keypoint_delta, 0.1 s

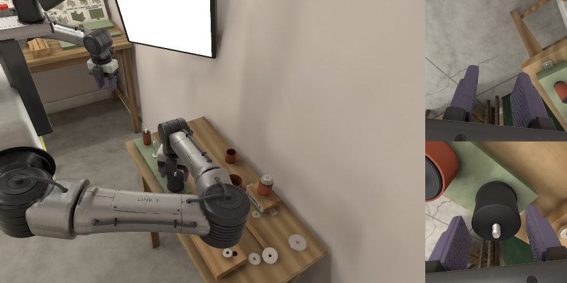R -78 746 656, 0 100 0, 98 0 -18, 63. L -366 653 1007, 0 100 0, 97 0 -24, 39. Base. Camera 842, 4 67 74, 100 -6 0

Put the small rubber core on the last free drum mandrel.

R511458514514500498485500503 L500500500 B500500500
